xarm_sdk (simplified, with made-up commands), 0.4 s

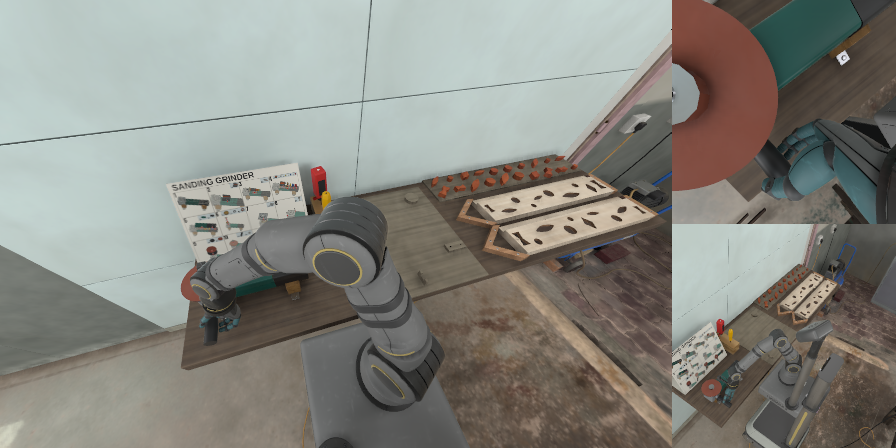R 267 393 73, -11 77 -62, 1 -63 -78, 36, tips 12 15 104, 18 63 105, 3 64 106. Base. Camera 14 139 675, 63 -17 -76, -27 -96 0
arm.set_servo_cartesian([266.9, 393.0, 73.0, -128.7, 3.4, 5.5])
arm.set_gripper_position(384)
arm.move_thumb(12.3, 14.6, 104.4)
arm.move_index(17.7, 63.4, 105.4)
arm.move_middle(3.3, 63.9, 105.8)
base.move(0.0, 0.0, 0.0)

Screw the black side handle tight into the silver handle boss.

arm.set_servo_cartesian([261.6, 405.7, 81.4, -135.0, 0.2, 0.3])
arm.move_thumb(12.5, 14.6, 104.4)
arm.move_middle(3.3, 63.9, 105.7)
base.move(0.2, 0.2, 0.0)
